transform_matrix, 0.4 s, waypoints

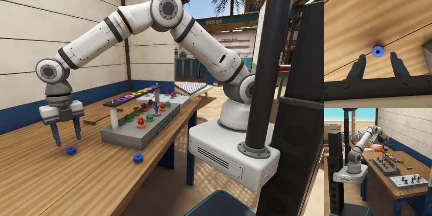R 315 600 55, 0 0 -100, 12 -99 0, 50. Base. Camera -263 633 314, 77 -56 -31, -59 -80 -2
matrix: 0.992 0.124 -0.001 0.315 0.124 -0.992 0.004 0.600 -0.001 -0.004 -1.000 0.055; gripper: 0.050
base: 0.000 0.000 0.000

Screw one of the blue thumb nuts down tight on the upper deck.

matrix: 0.992 0.124 -0.001 0.315 0.124 -0.992 0.004 0.600 0.000 -0.005 -1.000 0.017
